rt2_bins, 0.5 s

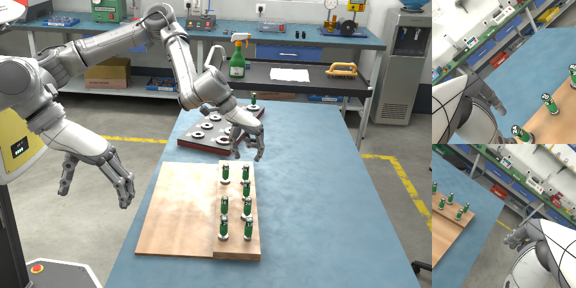R 495 -356 261, 0 0 -100, 100 0 0, 104, tips 9 -10 133, 25 112 135, 7 113 135, -11 113 131. L 746 99 117, 5 0 -100, -99 12 -5, 25, tips 14 -22 134, 16 -79 135, 7 -47 80, -11 -43 71. Base. Camera 795 -954 694, -12 88 -46, 99 15 3

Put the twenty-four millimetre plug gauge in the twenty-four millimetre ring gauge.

0 128 129 128 128 128 128 0 128 128 128 128 128 128 128 128 128 128 128 128 128 127 127 127 129 127 193 128 128 128 128 128 128 128 128 128 128 128 128 128 128 128
